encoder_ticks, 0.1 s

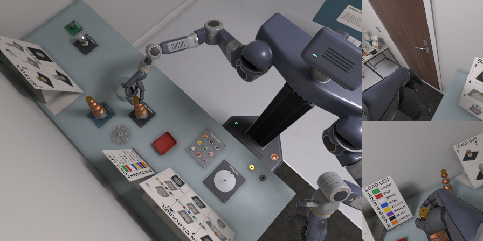R joints 103 69 -81 81 116 -47 13, 477 -498 198, 48 69 -54, 82 -57 0, 11, tips 15 29 124, 15 66 125, 6 44 71, -10 40 62, -21 39 56. L joints 65 95 -57 120 67 -111 106, 442 290 325, 29 -18 -94, -54 -84 0, 32, tips 16 -14 124, 15 -79 125, 6 -43 74, -10 -40 66, -21 -39 59. Torso joints 599. Base. Camera 672 -17 1300, -23 -24 -94, -71 70 0
3217,2828,1121,2971,3369,1509,2192,11,15,29,124,15,66,125,6,44,71,-10,40,62,-21,39,56,2792,3123,1398,3412,2806,786,3256,32,16,-14,124,15,-79,125,6,-43,74,-10,-40,66,-21,-39,59,599,0,0,2048

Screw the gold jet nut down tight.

3166,2824,1165,2886,3419,1402,2094,11,15,29,124,15,65,125,6,43,75,-10,40,63,-21,39,57,2791,3123,1397,3411,2805,787,3255,32,16,-14,124,15,-79,125,6,-43,74,-10,-40,66,-21,-39,59,599,0,0,2048
